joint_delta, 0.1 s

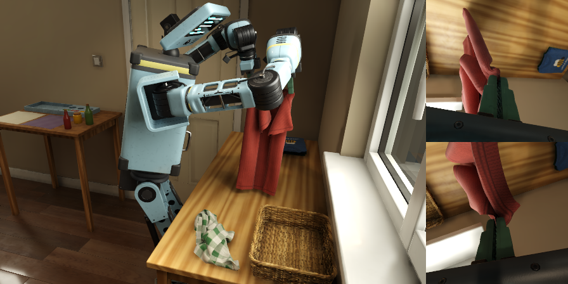R joints 112 33 -69 93 93 -101 86, 496 -141 1261, 26 16 -95, 38 89 25, 2. L joints 135 -3 -89 88 109 -100 64, 357 -69 1263, 27 16 -95, 39 88 26, 3. Torso joints 507. Base. Camera -1 -1295 1508, 15 92 -37, 99 -15 3

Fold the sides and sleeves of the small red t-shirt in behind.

R500498499497499500500498 L499502500501500500499497 B496491500
